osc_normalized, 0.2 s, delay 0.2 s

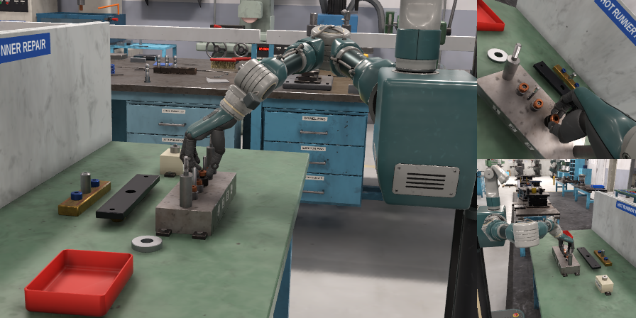R 459 -140 82, 3 -1 -100, 97 25 3, 13, tips 16 34 124, 21 61 125, 4 62 125, -12 56 122, -28 58 109. Base. Camera 172 1201 450, 15 -96 -24, -99 -16 2

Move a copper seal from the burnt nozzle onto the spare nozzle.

[0.050, -0.108, 0.257, 0.000, 0.000, 0.000, 1.00, 0.000, 0.000, 0.000, 0.000, 0.000, 0.000, 0.000, 0.000, 0.000, 0.000, 0.000, 0.000, 0.000, 0.000, 0.000, 0.000, 0.000, 0.000]
